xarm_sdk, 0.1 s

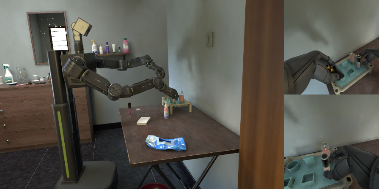R 716 -8 874, 20 63 -75, 93 -37 -7, 27, tips 13 17 105, 20 56 106, 5 57 105, -8 36 49, -18 35 45. L 636 157 996, 11 -43 -89, -99 -8 -9, 14, tips 14 -24 105, 21 -50 106, 6 -51 106, -9 -36 47, -18 -35 43. Base. Camera 579 -1553 1252, -6 97 -22, 100 5 -6
right.set_servo_cartesian([716.3, -8.3, 874.5, -174.8, -40.8, 64.7])
right.set_gripper_position(286)
right.move_thumb(12.9, 17.1, 105.0)
right.move_index(20.5, 56.4, 106.0)
right.move_middle(4.8, 57.4, 105.2)
right.move_ring(-8.3, 35.6, 48.7)
right.move_little(-18.3, 34.8, 44.9)
left.set_servo_cartesian([635.7, 157.2, 996.1, -174.5, -26.1, -87.9])
left.set_gripper_position(145)
left.move_thumb(14.3, -24.0, 105.0)
left.move_index(21.1, -50.3, 105.7)
left.move_middle(5.7, -50.5, 106.0)
left.move_ring(-8.7, -36.1, 47.3)
left.move_little(-18.3, -35.0, 43.2)
base.move(0.0, 0.0, 0.0)

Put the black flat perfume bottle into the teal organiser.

right.set_servo_cartesian([706.6, -26.6, 897.5, -174.7, -40.8, 64.7])
right.set_gripper_position(568)
right.move_thumb(12.9, 3.1, 104.0)
right.move_index(20.5, 73.4, 105.0)
right.move_middle(4.8, 73.4, 105.2)
right.move_ring(-8.3, 33.6, 53.1)
right.move_little(-18.2, 32.9, 48.3)
left.set_servo_cartesian([661.7, 119.9, 961.7, -170.9, -20.5, -85.8])
left.set_gripper_position(0)
left.move_thumb(16.7, -44.5, 98.5)
left.move_index(17.6, -38.6, 101.3)
left.move_middle(4.7, -42.3, 102.6)
left.move_ring(-9.0, -35.6, 47.0)
left.move_little(-17.8, -34.2, 43.7)
